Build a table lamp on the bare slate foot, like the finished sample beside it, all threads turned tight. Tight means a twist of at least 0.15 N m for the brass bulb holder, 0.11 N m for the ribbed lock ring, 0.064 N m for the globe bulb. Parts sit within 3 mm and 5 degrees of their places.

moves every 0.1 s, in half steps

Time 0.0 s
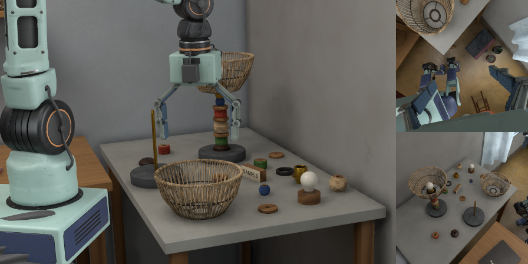C514 R492587583500600501597500475138e418482551

hold
B502502498
B507506493
B515512485
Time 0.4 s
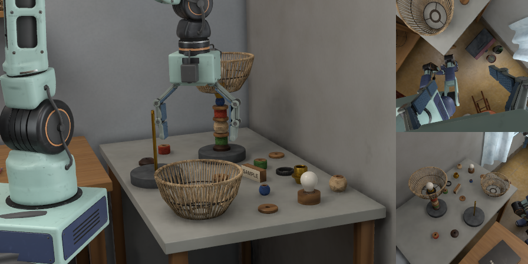C514 R492587584500600501596500474138e418482552

B522518478
B528523472
B533527467
B538530462
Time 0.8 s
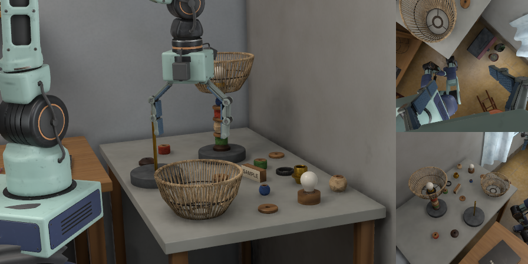C514 R488587590500600501594500466138e412482566

B541532459
B542533459
B542533459
B541532459
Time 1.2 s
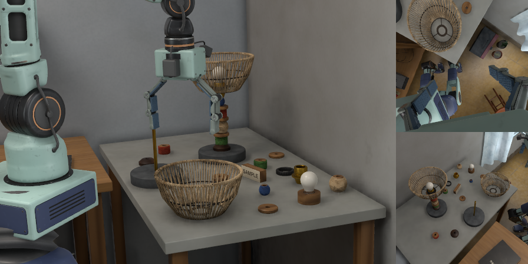C514 R483587604500600501588500453138e405482588

B538530462
B535527465
B530523471
B523519477
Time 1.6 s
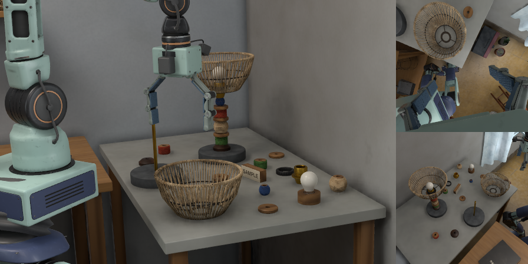C514 R482587614500600501583500445138e402482606

B516514483
B509508490
hold
hold
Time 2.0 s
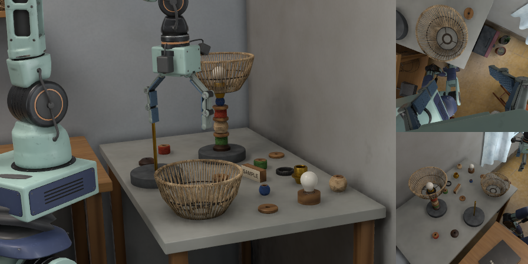C514 R481587616500600500582500443138e401482613

hold
hold
hold
R500506517501496498500
R502514538504492498460
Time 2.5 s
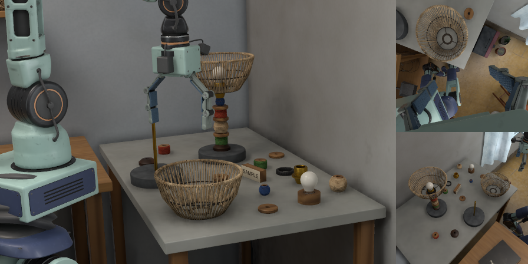C514 R481588617501600501583500444138e401482612

R501524563505486496460
R501532583505480496460
R500536594508478496460
R502538598511478496460
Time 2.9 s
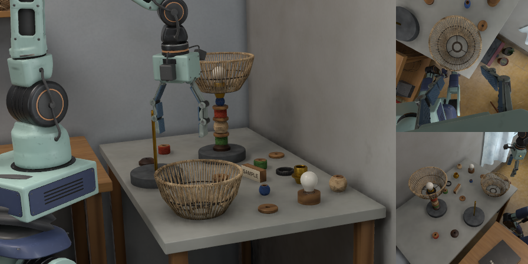C514 R481594634503600505589500455098e405482616

R500538597511478496500
R501536600511478496500
R502536598510478497500
R503536597510478497500
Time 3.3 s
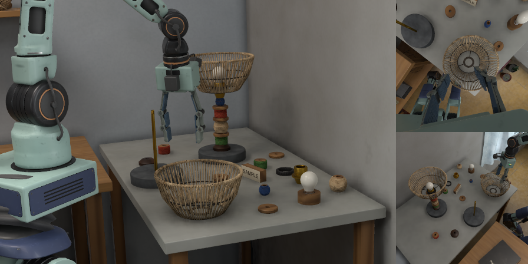C514 R481602653504599512595500469073e411482626

R506534599511476496500
R508532600512478497500
R511532600511478498500
R515530601511478498500
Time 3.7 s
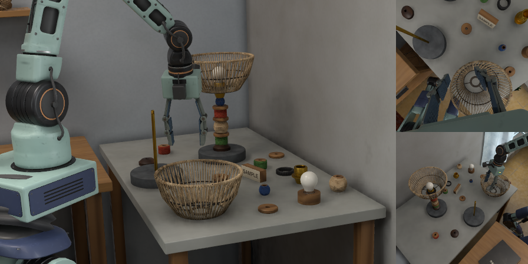C514 R483609675503598519599500485073e419486638

R520526601511478498500
R521522603513476499500
R520522601513476499500
R517522602512478501500
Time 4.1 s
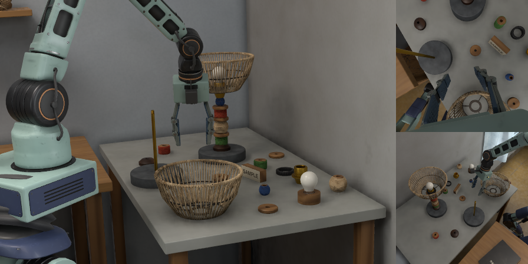C514 R487616700498596527600501505072e429492650

R504522602510478500500
R491522600510478500500e524532545
R473522597512478501500e518528540
R458524594512478501500e512524534
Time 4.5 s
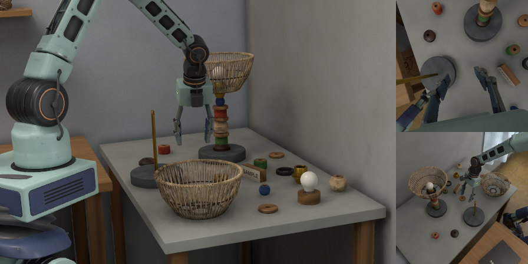C514 R484621722492594533598501522073e435499660

R443524587512478501500e507522528
R433522580512478501500e504520525
R430522575512478504500e504518525
R427522573511478506500
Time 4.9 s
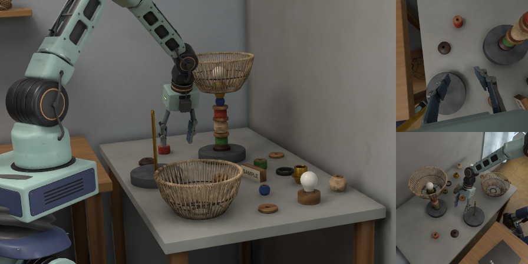C514 R470626740484591538592500538073e436504667

R427524573509478504500
R428524571509478504500
R433520567509480504500
R443518557508482503500
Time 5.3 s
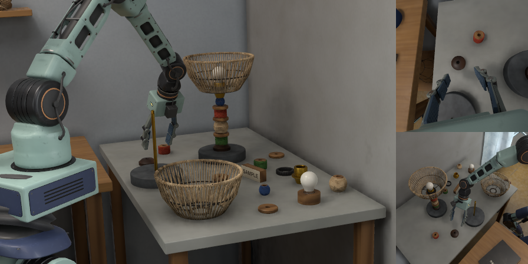C514 R455631756474588540585500553073e437510674

R458512541506488502500
R473510527
R488504513
hold
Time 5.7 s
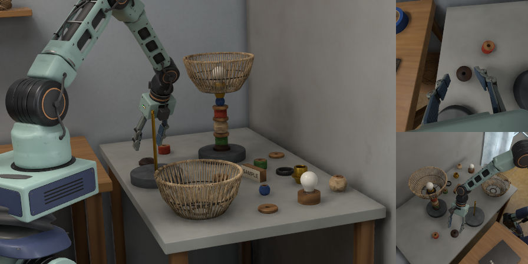C514 R448633762472587541582500558073e437513677

hold
hold
hold
hold
hold
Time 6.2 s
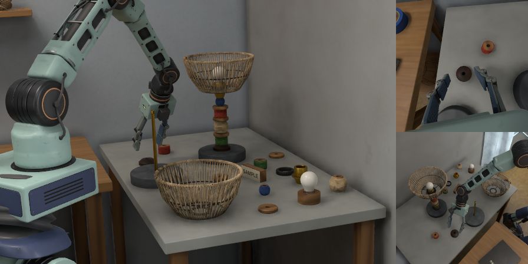C514 R448633762472587541582500557073e437513677

R498516503
R495532506
R494548511
R494552511
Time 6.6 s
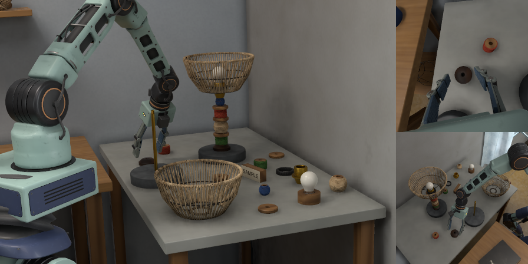C514 R447641764472587541582500557072e439517679

R494544508
R495528506500500500500e501520516
R498512503
hold
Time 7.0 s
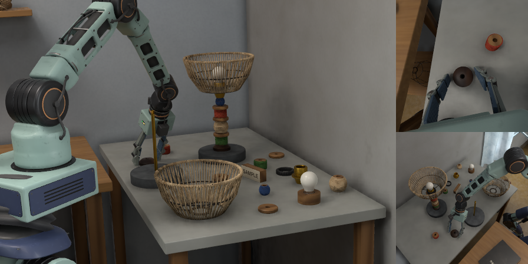C514 R446646765471587541582500557073e440522683

hold
R500500500500500500478
hold
hold
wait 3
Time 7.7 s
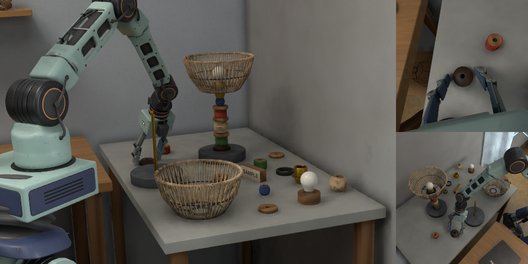C514 R446646765471587541582500557069e440522683

hold
hold
hold
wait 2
R500500500500500500490
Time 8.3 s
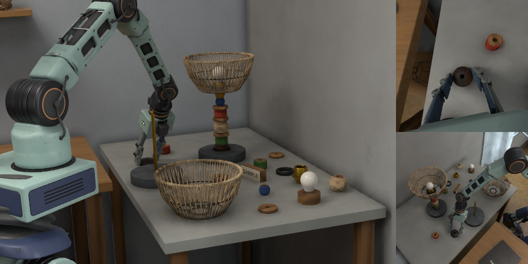C514 R446646765471587541582500557057e440522683

hold
hold
hold
hold
R500482500
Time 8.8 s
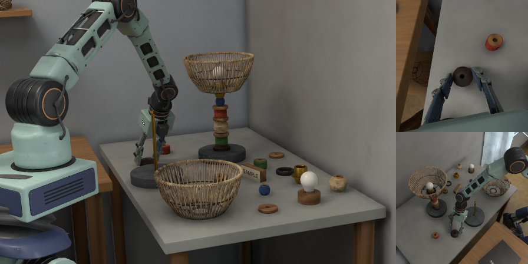C514 R446646765471587541582500557057e440522683

R500460500
R502432501500498500500
R501412498
R503402492500496500500
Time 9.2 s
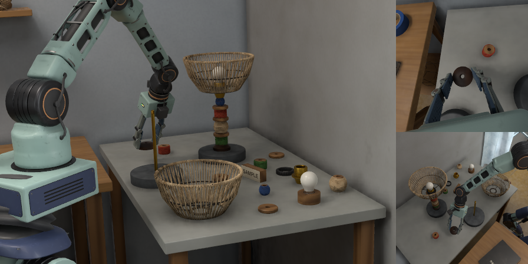C514 R447632765471587541581500558057e436514678

R502400484499492502500
R506400475499492502500
R510404463500492500500
R510410450500492500500e477454451
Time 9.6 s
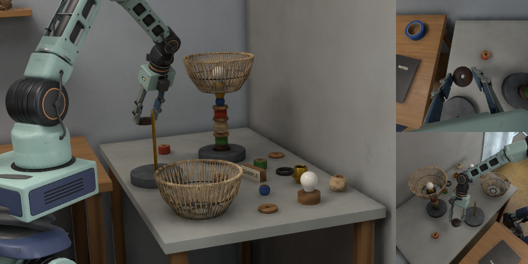C514 R448611759469587539578499562057e431503668

R511416438499492502500
R513424432499492502500
R516432425499492502500
R516440417499492502500
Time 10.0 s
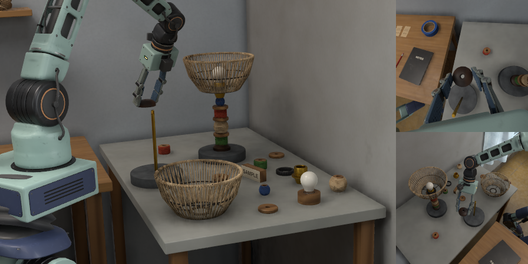C514 R451592742467587537574499567057e426493656

R519450414499492502500
R517464416499492502500
R515474422499494502500
R513484442
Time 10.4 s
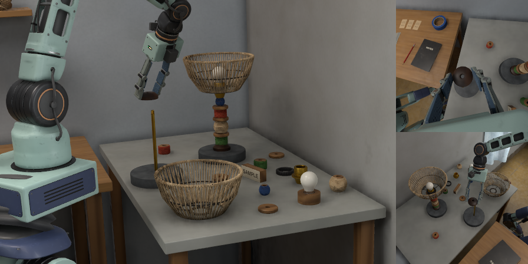C514 R455584724465586536571500570057e423488644

R507490463
R505496484
hold
R502502501500498500500
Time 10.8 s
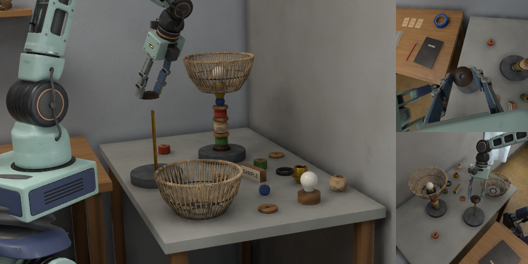C514 R455583721464587535571500571057e422487642

hold
R500500500
hold
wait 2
R508518493
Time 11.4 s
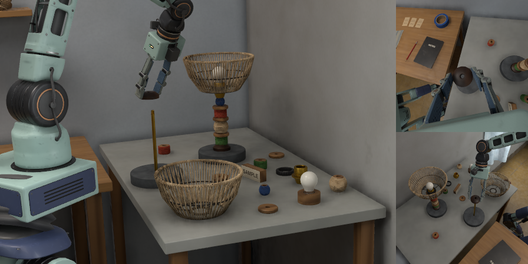C514 R456584721464587535570500571057e422487642

R512534487
R511536488
R504530495
R500524500
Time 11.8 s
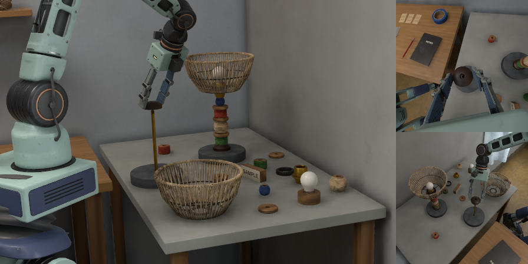C514 R457590719464586535570500571057e425488643

R500516500
R500510500
R500508500
hold
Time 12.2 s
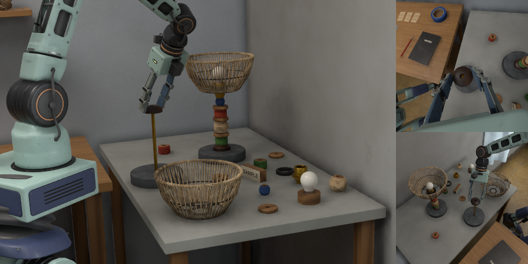C514 R457593719464586535570500571057e426489644

hold
hold
R500518500
R500540500
R500566500
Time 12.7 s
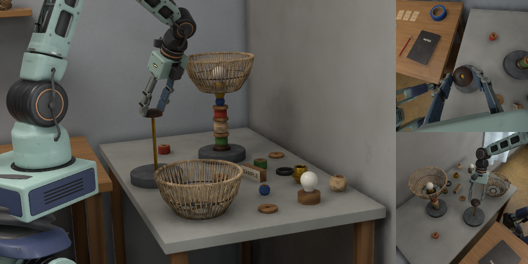C514 R457598719464586535570500571057e427490646

R498582499
R498590499
R500590497e534530538
R500592497498500499500
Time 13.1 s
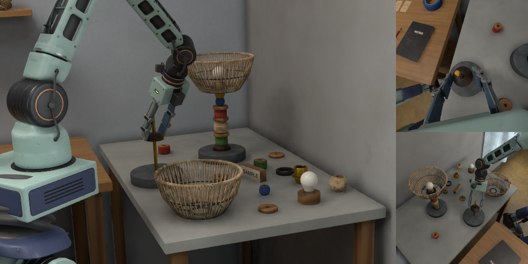C514 R457617719464586536570500571057e435496653

R500590497
R498582496
R498570496
R498550496
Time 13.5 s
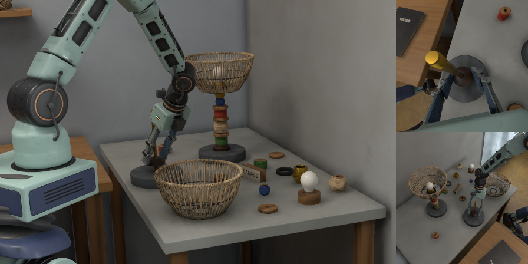C514 R458634720465586536571499571057e444504659

R498532496
R498516496
hold
hold
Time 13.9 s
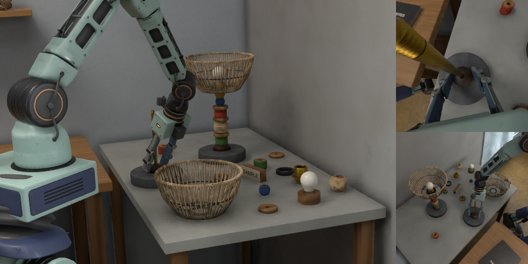C514 R458638720465586536571499571057e446506660

R500500500500500500500
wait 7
R500500500500500500513
hold
hold
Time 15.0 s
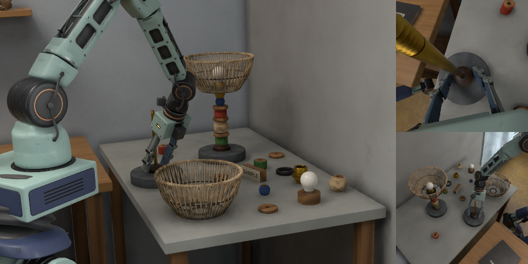C514 R458639719465586536571499571068e446506660

hold
R503496500
R510484493497500500500
R521472488497502500500
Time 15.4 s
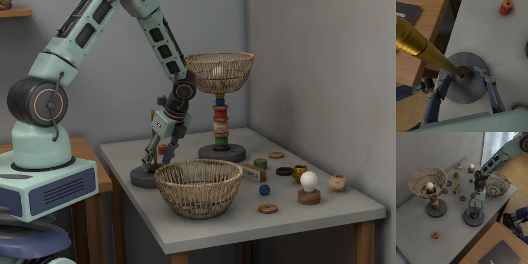C514 R459637719465587535571500571070e446505660

R536474495500510500500
R555482503500518500486
R566488511500522500500
R575492516500526500500
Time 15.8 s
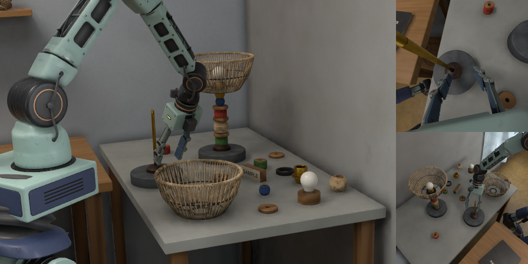C514 R469633719469587539578500562060e447505658

R591496522500532500500
R601498525500534500500
R607500527501536498500
R611500527501538498500
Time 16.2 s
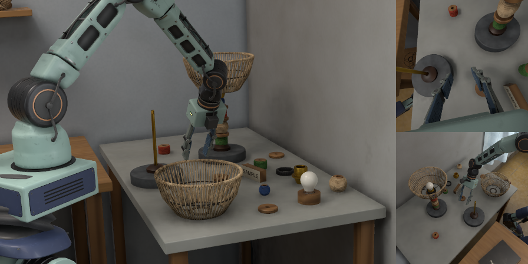C514 R488632724477587544590501544056e452510660

R609500528501538498500e519534521
R610500529500538497500e519536524
R607498530500538497500e522538521
R607498527501538498500e522540521
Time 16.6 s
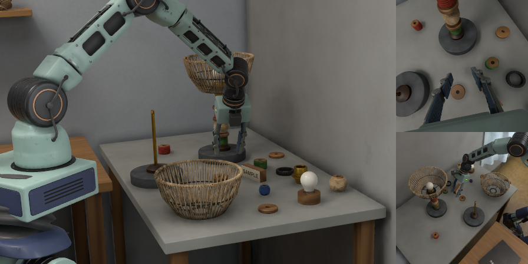C514 R515632731492587549599501514056e457519664

R600500526502534497500
R588500522501530496500
R563500516501520498500
R538500513501508498500
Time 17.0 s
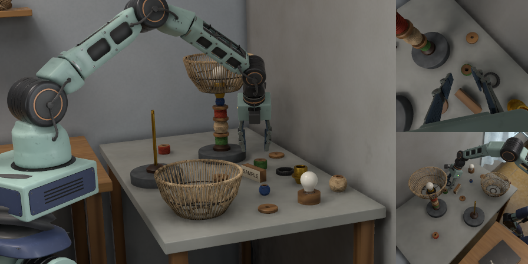C514 R533631735503587550600501493056e462528668

R519500504
hold
hold
R499500502
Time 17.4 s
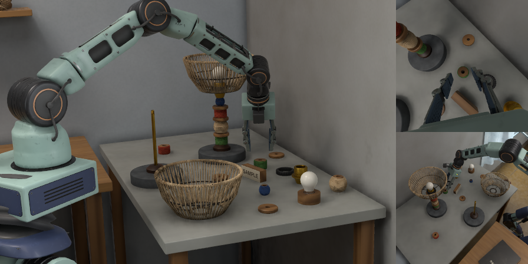C514 R536631736504587550600500492056e463529669

hold
hold
R500500500
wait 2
R501516506
R503534510
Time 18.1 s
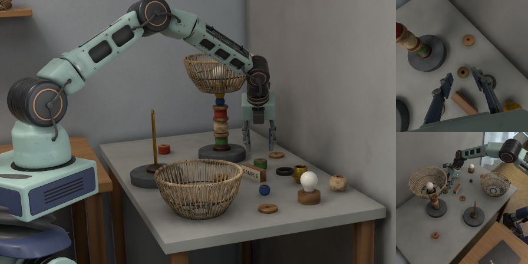C514 R536632736504587550600500492056e463530669

R502552514
R504556515
R502546514
R501530508
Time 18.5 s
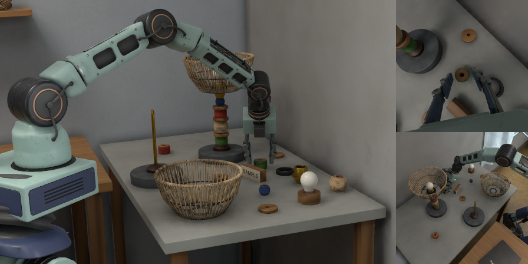C514 R536643739504587550600500492056e466538671

R500512503
hold
hold
R500500500500502500478
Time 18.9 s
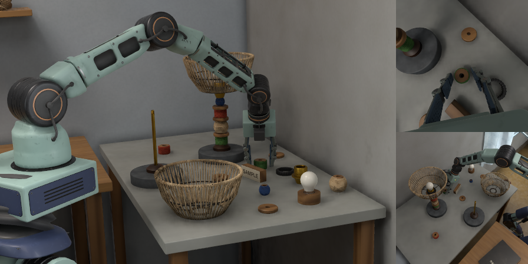C514 R536645740504587550600500492056e466539671

hold
R500500500500500500500
hold
hold
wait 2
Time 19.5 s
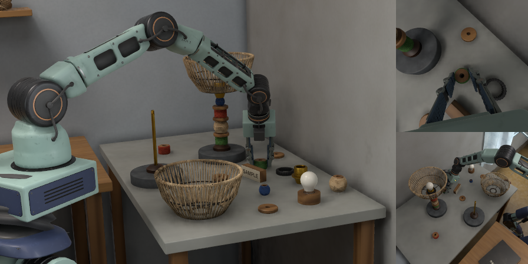C514 R536645740504587550600500491041e466539671

R500500500500500500490
hold
hold
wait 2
R498482499
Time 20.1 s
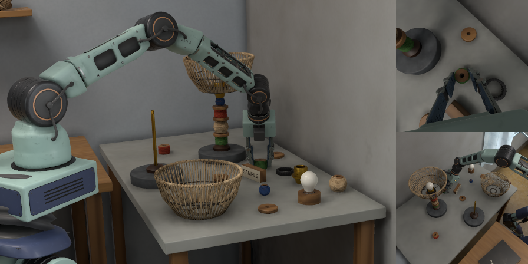C514 R536645740504587550600500491041e466539671

R496462499
R479440495500494500500
R458428489500488500500e467436491
R441422486499484502500
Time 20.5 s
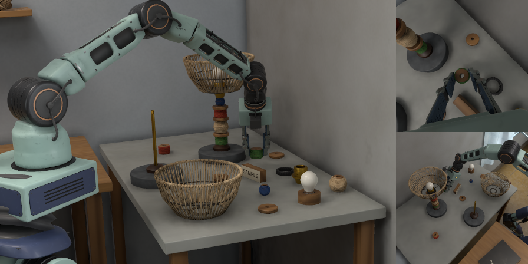C514 R532634738503586550600499495041e462529669

R432424485499484502500
R430428481499484502500
R425428480499484502500
R421430482499482502500
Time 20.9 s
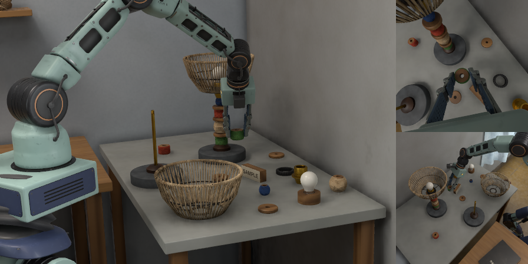C514 R517617734497587550600499507041e452513664

R421432482499482502500
R421434479500484503500
R419438478500484503500
R418442479499482502500
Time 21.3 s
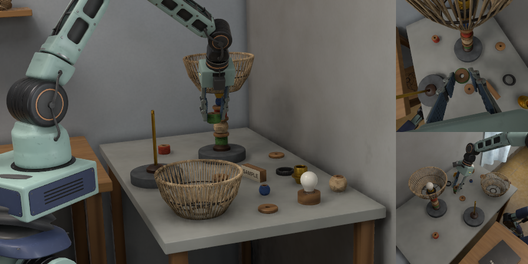C514 R499603730491586550598499518041e440500656

R414446479499482502500
R409450478499484502500
R408452477499484502500
R409456478499482502500
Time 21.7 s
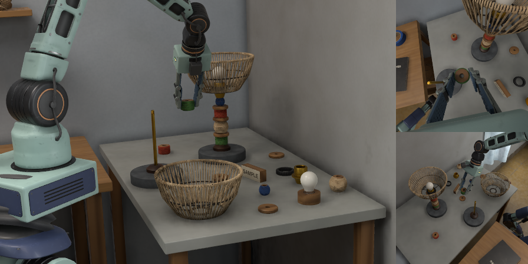C514 R480592724486587548595499530041e427490646

R409460478499482502500
R418464477499484502500
R427466481499488502500
R448476486499492502500
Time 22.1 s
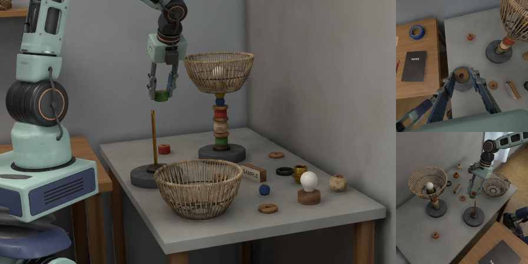C514 R462584720480587546591499541041e416484636

R466486492
R485494497
hold
hold
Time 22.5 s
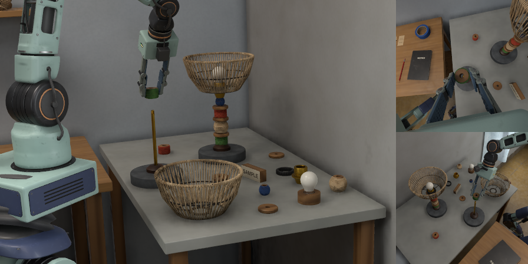C514 R457582718479587545591500542041e413484634

hold
hold
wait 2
R499518502
R499536502
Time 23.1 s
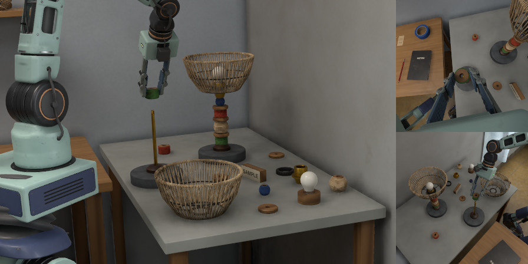C514 R457583719479587545591500542041e414484634

R499540502
R498532499
R498522499
R500516500
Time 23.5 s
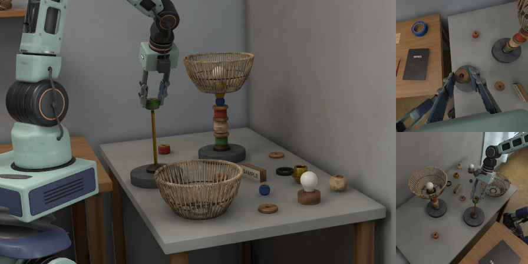C514 R457590719479587545591500542041e416485637

R500512500
R500510500
hold
hold
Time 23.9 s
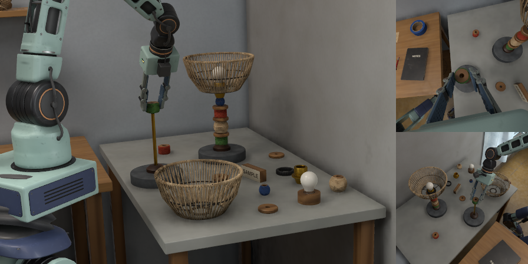C514 R457593719479587545591500542041e417485638

hold
R500522500
R498548499
R498576499e525516536
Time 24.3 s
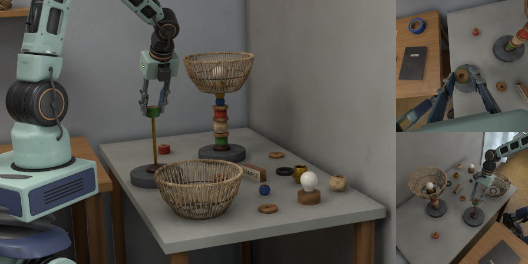C514 R457598719479587545591500542041e419486640

R500592497e534522548
R500600497
R500602497
R498596496
